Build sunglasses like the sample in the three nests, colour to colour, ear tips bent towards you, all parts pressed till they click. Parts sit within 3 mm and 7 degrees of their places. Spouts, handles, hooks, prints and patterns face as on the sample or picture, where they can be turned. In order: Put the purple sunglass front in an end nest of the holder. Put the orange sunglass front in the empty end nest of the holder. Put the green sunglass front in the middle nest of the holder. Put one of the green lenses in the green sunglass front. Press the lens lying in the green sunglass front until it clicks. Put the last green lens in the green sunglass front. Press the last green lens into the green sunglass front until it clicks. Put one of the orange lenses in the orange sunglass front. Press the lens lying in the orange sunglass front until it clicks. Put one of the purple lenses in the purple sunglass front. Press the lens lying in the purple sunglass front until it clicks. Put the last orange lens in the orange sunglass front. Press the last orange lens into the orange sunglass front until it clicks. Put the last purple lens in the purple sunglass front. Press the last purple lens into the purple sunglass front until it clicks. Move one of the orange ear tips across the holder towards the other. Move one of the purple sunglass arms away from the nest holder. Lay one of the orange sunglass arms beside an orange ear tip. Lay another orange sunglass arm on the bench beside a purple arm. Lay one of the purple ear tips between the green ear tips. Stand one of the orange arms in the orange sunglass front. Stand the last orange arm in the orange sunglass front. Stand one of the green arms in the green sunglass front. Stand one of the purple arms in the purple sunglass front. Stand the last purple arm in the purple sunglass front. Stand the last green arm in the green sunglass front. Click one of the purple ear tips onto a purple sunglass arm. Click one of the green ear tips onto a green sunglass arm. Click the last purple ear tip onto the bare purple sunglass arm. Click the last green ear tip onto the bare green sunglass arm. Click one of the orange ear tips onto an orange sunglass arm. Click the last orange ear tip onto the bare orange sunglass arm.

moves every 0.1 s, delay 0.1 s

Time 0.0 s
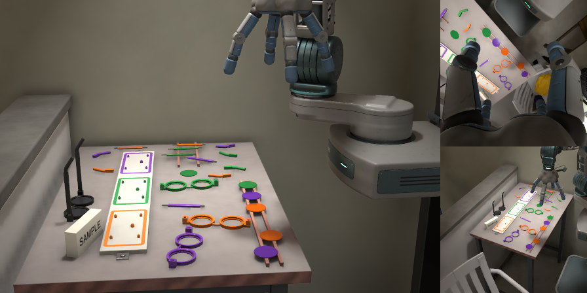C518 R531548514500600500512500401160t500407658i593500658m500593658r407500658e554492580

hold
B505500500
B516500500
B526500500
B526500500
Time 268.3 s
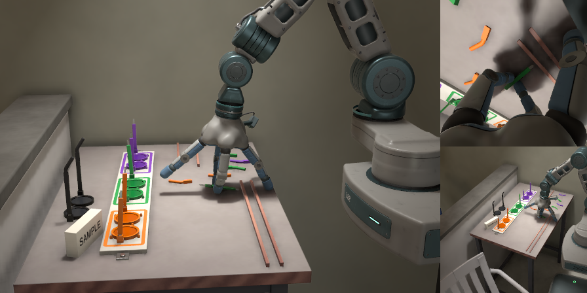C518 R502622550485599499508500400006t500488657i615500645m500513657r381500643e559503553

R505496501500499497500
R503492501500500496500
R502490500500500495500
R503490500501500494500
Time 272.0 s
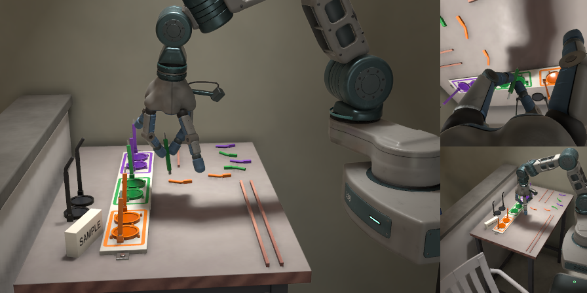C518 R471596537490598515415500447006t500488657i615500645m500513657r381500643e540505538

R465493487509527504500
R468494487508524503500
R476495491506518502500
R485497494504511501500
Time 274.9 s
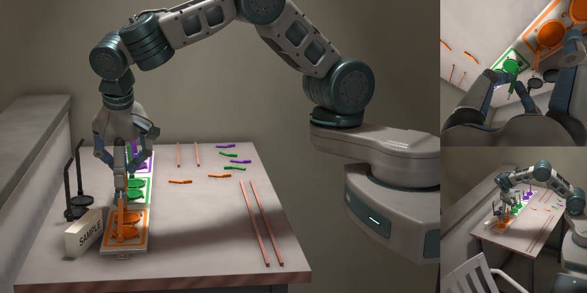C518 R454601531497594534400499494006t500488657i615500645m500513657r381500643e519517521

R499484500
R500489500
R500493500
hold
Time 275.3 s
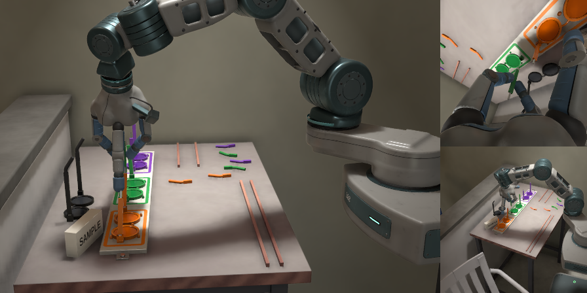C518 R453595530497594534400499494006t500488657i615500645m500513657r381500643e519515520

hold
hold
hold
hold
R500509500
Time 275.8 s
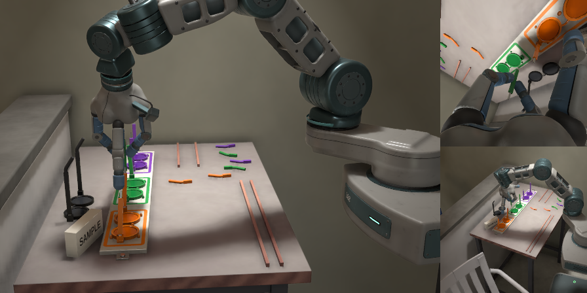C518 R453595531497594534400499494006t500488657i615500645m500513657r381500643e519515520

R500519499
R500523500499501500500
R500520500
R500514500
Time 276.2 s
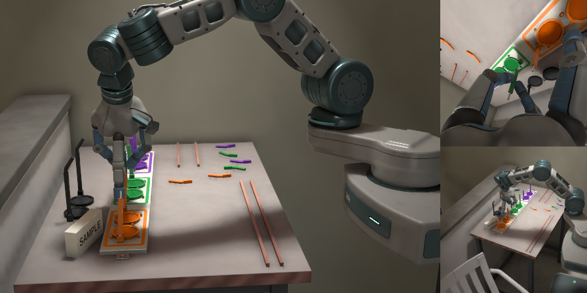C518 R453603531498594534400500495006t500488657i615500645m500513657r381500643e518517521

R500510500
R500507500
R500506500
R500505500
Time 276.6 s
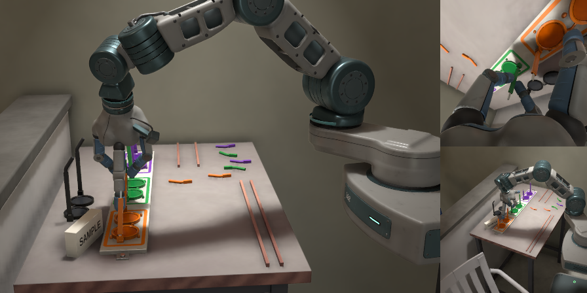C518 R453606530498594534400499495006t500488657i615500645m500513657r381500643e517519521

R500505500e501504502
Re501504502
hold
R500500500
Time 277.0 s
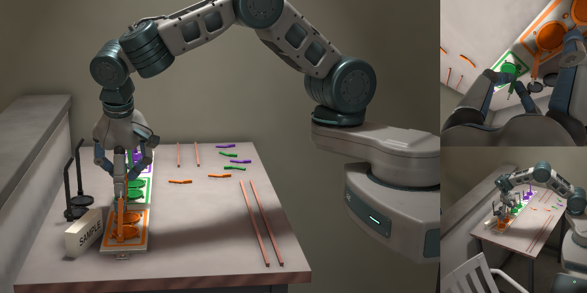C518 R453608530497594533400499495006t500488657i615500645m500513657r381500643e517520522

hold
hold
Rt500501500m500498499
Rt500501500m500501500
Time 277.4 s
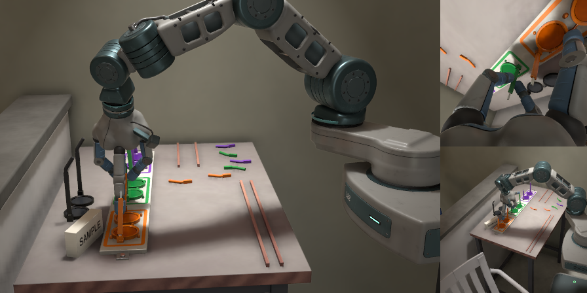C518 R453608530498594533400499495006t500488657i615500645m500513657r381500643e517520522

Rt500498500m500502500
Rt500496500m500504500
Rt500495500m500504500
Rt500495500i502500498r499500499
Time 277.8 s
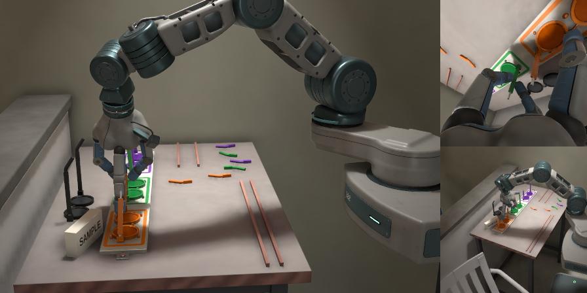C518 R453608530497594533400499495013t500485658i615500645m500517657r381500642e517520522

Ri505500496r497500497
Rt500498500i506500496r496500497
Ri504500497
Ri504500497r498500498
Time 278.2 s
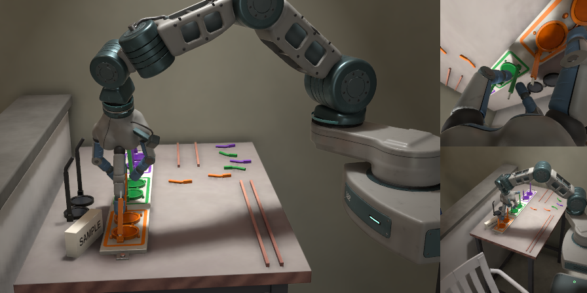C518 R453608530497594533400499495018t500482658i621500641m500519658r378500640e517520522

R500497497
R501491492i503500498r499500499
R501487489r499500499
R501488489
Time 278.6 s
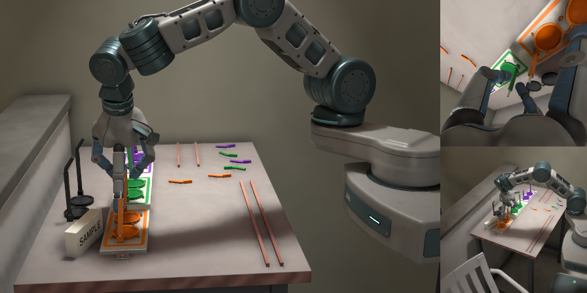C518 R454605528497594533400499495018t500482658i624500638m500519658r377500639e518519520

R501491492
R500494495
R500497497
R500499499
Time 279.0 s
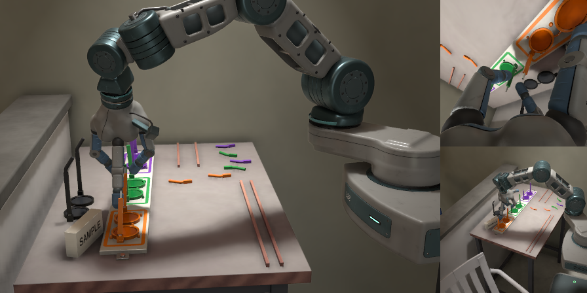C518 R454602525497594533400499495018t500482658i624500638m500519658r376500638e518518519

hold
hold
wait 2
R512500503499493500500
R525500509497486500500
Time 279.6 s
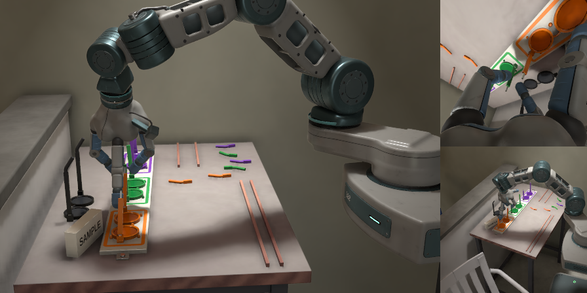C518 R455602525497594533400499491018t500482658i624500638m500519658r376500638e520517520

R537500520495479500500
R542502528494474498500
R543504535494471497500
R542505540494470497500
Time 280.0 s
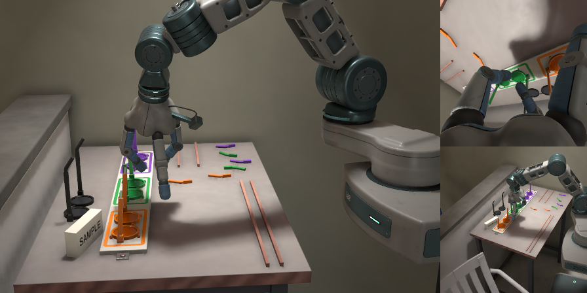C518 R471603536488596524410499457018t500482658i624500638m500519658r376500638e540507536

R539506545494469496500
R537506548495469495500
R535506551496470495500
R534506551496470495500e529499530
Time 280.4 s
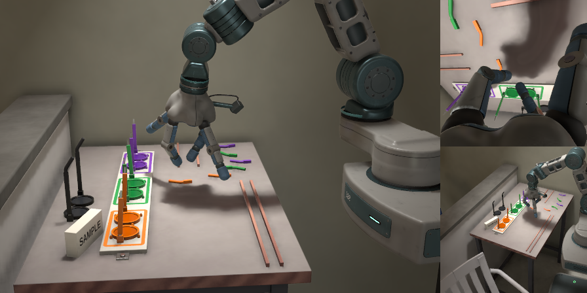C518 R487606555486598511437500422018t500482658i624500638m500519658r376500638e556502551

R533506552497470494500e524501527
R533507553497470494500e518502526
R532507552498469494500e514504525
R533507552499470494500
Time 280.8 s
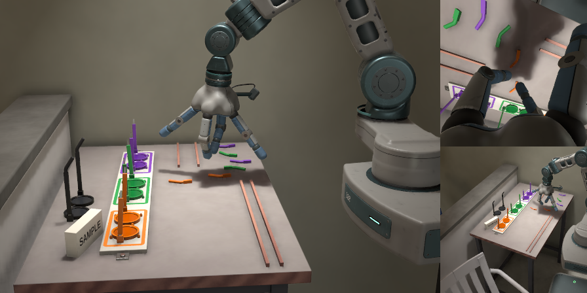C518 R501609576491600502476499403018t500482658i624500638m500519658r376500638e565503562

R532507549500471494500
R527506544500474494500
R520504533501480496500
R514503522501487497500
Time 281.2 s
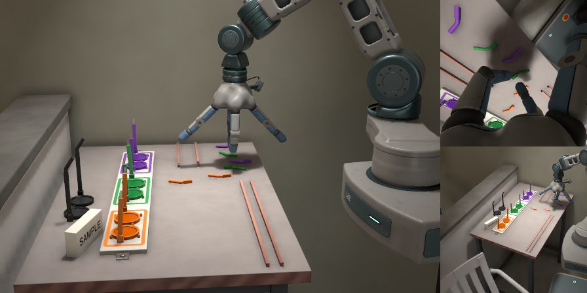C518 R512611594498600499512499401018t500482658i624500638m500519658r376500638e567505569

R508502511501493498500
R503501505501497499500
R501500502
hold
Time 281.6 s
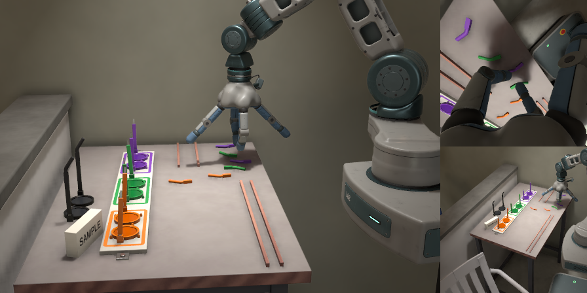C518 R515611598500600500519500402018t500482658i624500638m500519658r376500638e568505570

R500500500500500500500
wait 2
R504509501500501500500
R508517502
R510520502500502500500
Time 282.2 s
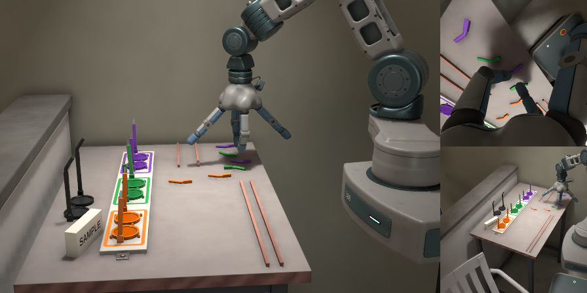C518 R516615598500600500519500402018t500482658i624500638m500519658r376500638e567506571

R508517502
R504514500
R501511500
R500507500
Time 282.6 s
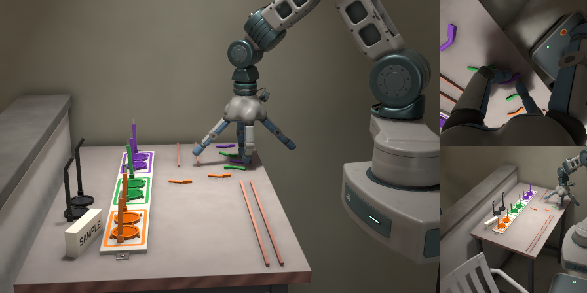C518 R518621599500600500517500402018t500482658i624500638m500519658r376500638e566508573

hold
hold
Rt500505500m500495500
hold
Rt500505500m500495500
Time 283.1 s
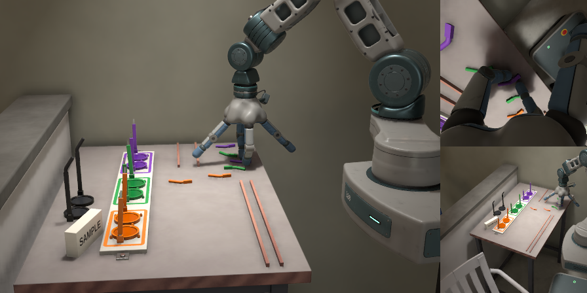C518 R518622599500600500517500402014t500484658i624500638m500517658r376500638e565508573

Rt500505500m500495500
Rt500505500m500495500
Rt500505500m500495500
Rt500501499m500498499
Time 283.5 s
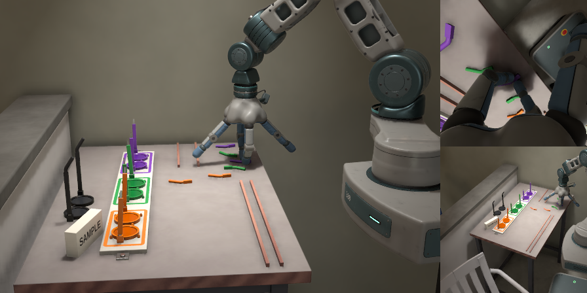C518 R518622599500600500517500402004t500489658i624500638m500512658r376500638e566508573

Rt500502498i498500502m500496497r502500502
Ri497500503r503500503
Rt500504499i496500504m500495498r504500504
Rt500503499
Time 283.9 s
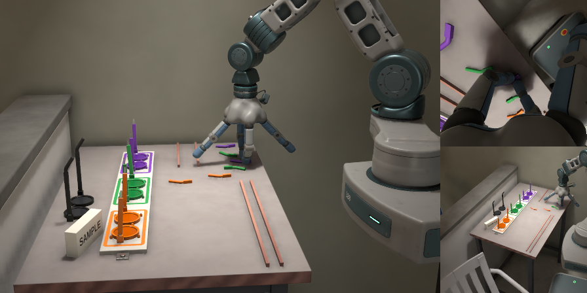C518 R518622599500600500517500402003t500490657i622500640m500511657r378500640e565508573

hold
hold
R511501499500504500500i499500501r501500501
R521500499500508500500
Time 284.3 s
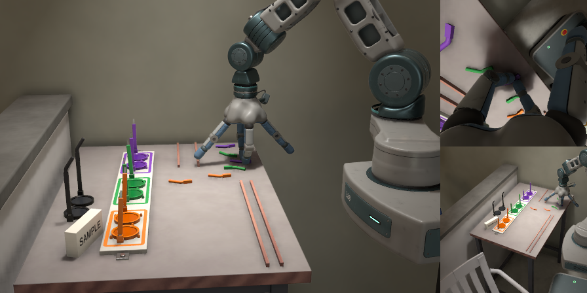C518 R519622599500600500516500401002t500490657i620500642m500511657r380500642e566508573

R524500500500507500500
R519500501
R513500501500501499500
R511500501
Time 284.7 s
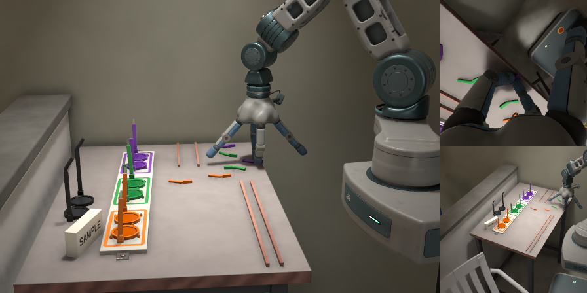C518 R528622599500600500509500400002t500490657i619500643m500511658r381500643e572506572

R508500500
R505500500
hold
hold
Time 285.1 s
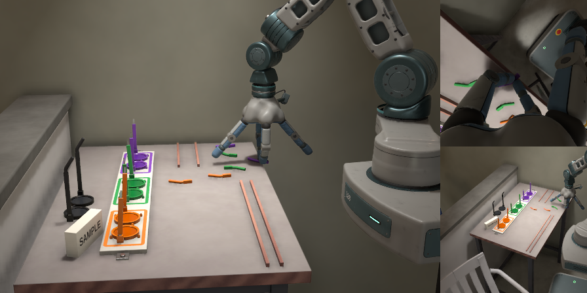C518 R530622599500600500509500400002t500490657i619500643m500511658r381500643e573505572

hold
Rt500502499m500498499
Rt500499500m500501500
Rt500498500m500502500
Rt500496500m500504500
Rt500494500i501500499m500505500r499500499
Ri503500497r497500497
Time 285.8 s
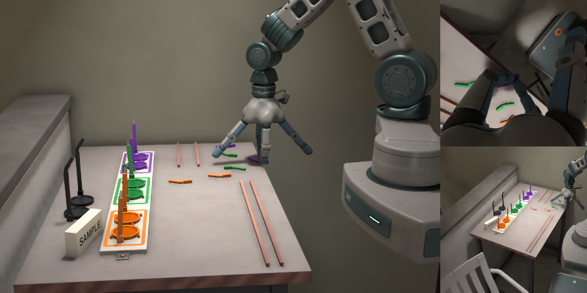C518 R530622599500600500509500400008t500487657i619500643m500514658r381500643e573505572

Rt500497500i504500496m500502500r496500496
hold
hold
Ri502500498
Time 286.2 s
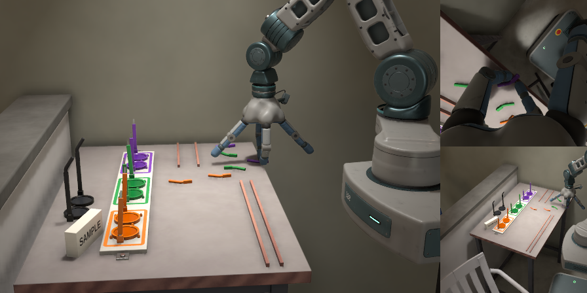C518 R530622599500600500509500400014t500483657i623500639m500517658r377500639e573505572

R502500500r499500499
R506500501
R507502501
R504505500
R500505500
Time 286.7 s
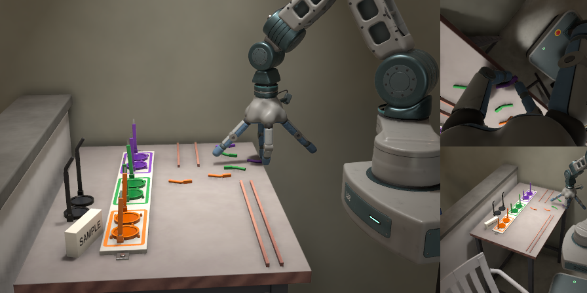C518 R532622599500600500509500400014t500483657i624500638m500517658r376500638e574505572

R499503500
Re502503500
hold
hold
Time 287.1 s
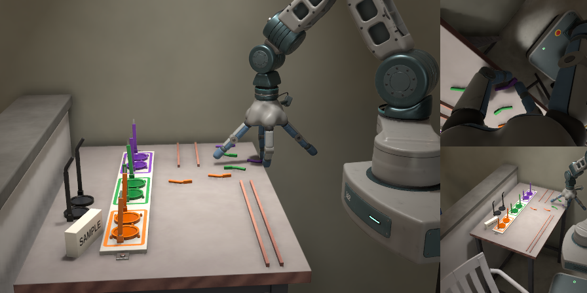C518 R532623599500600500509500400014t500483657i624500638m500517658r376500638e574506572

hold
Rt500505500m500494500
hold
R500499500t500505500
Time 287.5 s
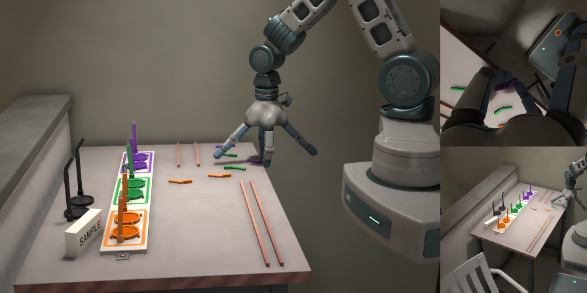C518 R532623599500600500509500400010t500485658i624500638m500514658r376500638e574506572

Rt500505500m500494500
Rt500502499i499500500m500496498
Ri498500502r502500502
Ri496500503m500496497r503500503
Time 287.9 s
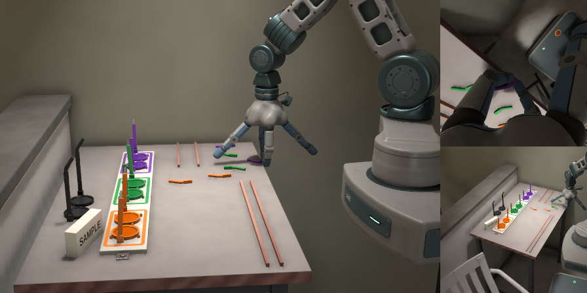C518 R532623599500600500509500400005t500488658i623500639m500512659r376500638e574506572

Ri495500505
Ri495500505r503500502
hold
Ri499500501m500497498r502500501
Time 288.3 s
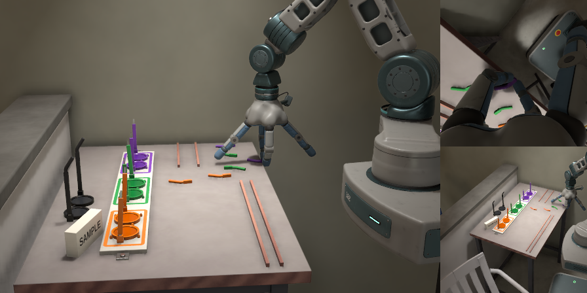C518 R532623599500600500509500400005t500487658i619500643m500511658r380500642e574506572

Ri501500499r504500503
R500502500500500503500
R501504500499500507500r502500502
R502506500499500509500i501500499m500498499
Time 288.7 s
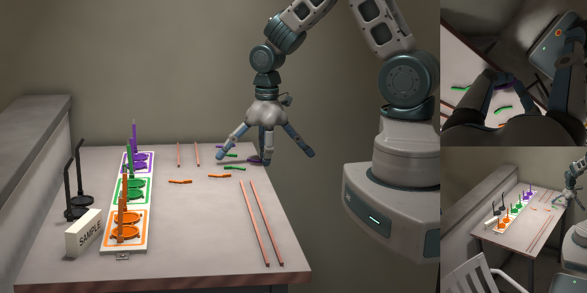C518 R532624599498600500509500400005t500487657i619500643m500511657r383500644e576506573

R502508500499500508500i501500499
R501509500499500507500i501500499
R501508500499500507500i499500500r499500500
R501507500500500506500i498500501
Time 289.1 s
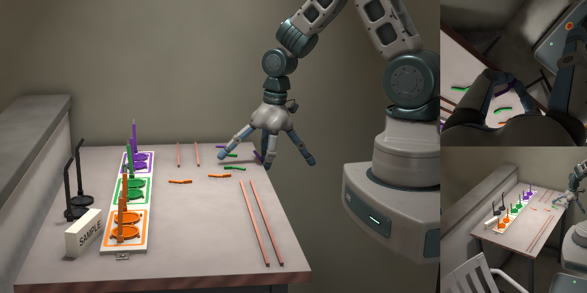C518 R532627599486599499509500400005t500487657i619500642m500512657r383500644e579507574

R501507499
R500506500500500501500r498500498
hold
hold
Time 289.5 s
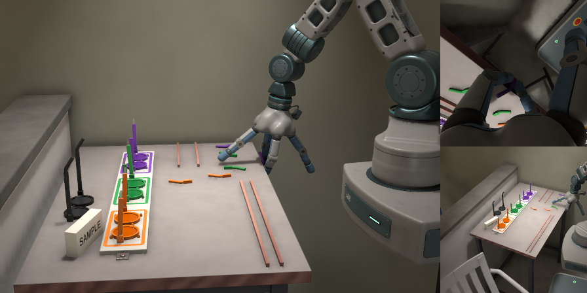C518 R532629599482598498509500400005t500487657i617500643m500512657r382500643e579507575

hold
R500490500500500498500
R500480500500500496500
R498470499501500494500
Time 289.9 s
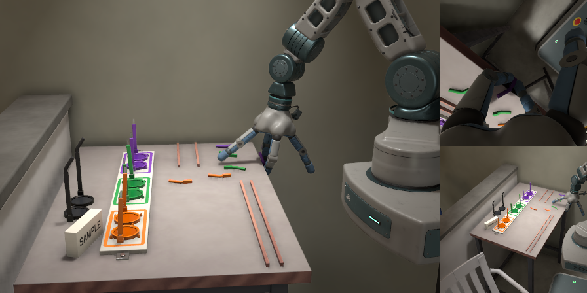C518 R532627599484599499509500400005t500487657i617500643m500512658r381500642e581506574

R495467499501501493500
R485472498500504494500
R474479498500507496500
R460481498500511499500
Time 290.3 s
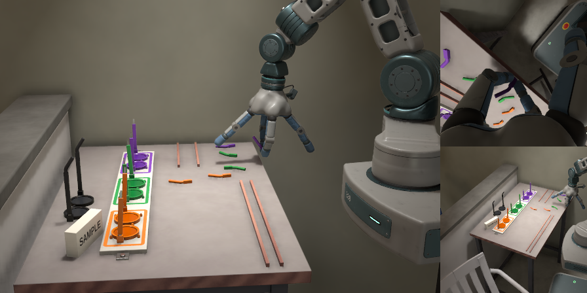C518 R529615599492600500505500400005t500487657i617500643m500512658r381500642e579503570

R449478499500515501500
R443476502500517505500
R441477506501517509500e480506501
R442477509503517512500
